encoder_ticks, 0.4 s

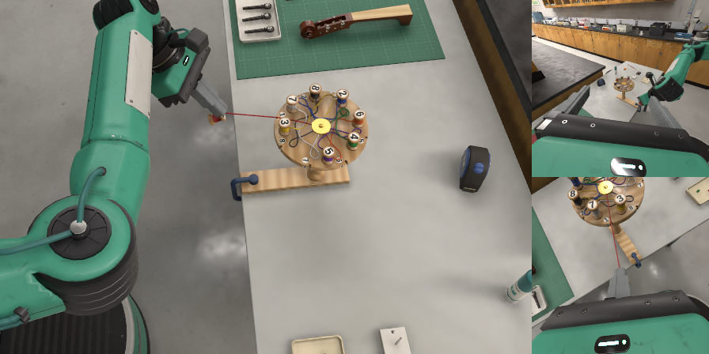R joints 79 -11 -93 77 -132 99 110, 589 175 154, 52 -21 -83, -39 -92 0, 0. L joints 18 58 22 107 -68 76 -46, 543 432 428, 56 -78 -29, -83 -53 -18, 110. Torso joints 671. Camera 626 -370 857, 3 50 -87, 99 -11 -2
2946,1919,987,2923,543,3170,3300,0,2248,2703,2295,3260,1275,2913,1529,110,671

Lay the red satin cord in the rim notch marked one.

2916,1915,930,2878,484,3120,3310,0,2248,2703,2295,3260,1275,2913,1529,110,671
